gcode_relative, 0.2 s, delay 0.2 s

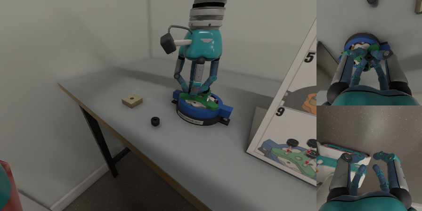R -155 -410 452, -2 0 -100, -89 45 2, 30, tips 0 -22 123, 21 0 123, 0 22 123, -21 0 123. L 415 127 884, 0 0 -100, -42 91 0, 14, tips 0 14 123, 16 0 123, 0 -14 123, -13 0 123. Base. Head 34 34. Camera 150 50 1014, 68 47 -57, 56 -83 0

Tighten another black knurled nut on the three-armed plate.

T2 G91 G1 X0.2 Y-0.4 Z1.6 A0.0 B0.0 C24.6 S24.0
T2 M100 (thumb) 0.0 3.0 -0.7
T2 M100 (index) 3.1 0.0 -0.7
T2 M100 (middle) 0.0 -2.0 -0.2
T2 M100 (ring) -2.8 0.0 -0.6
